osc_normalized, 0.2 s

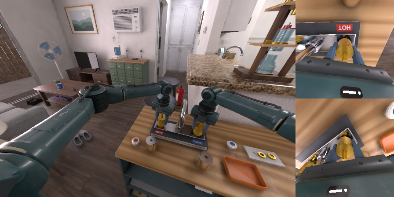R 567 -105 78, 0 1 -100, -39 -92 -1, 43. L 566 94 77, -1 0 -100, 25 97 0, 44. Base. Camera 115 28 495, 81 27 -51, 32 -95 0

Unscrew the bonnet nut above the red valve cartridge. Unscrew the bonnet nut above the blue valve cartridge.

[-0.001, 0.001, 0.002, 0.002, -0.013, 0.671, 0.39, 0.000, 0.000, 0.000, 0.000, -0.001, 0.672, 0.38, 0.000, 0.000, 0.000]
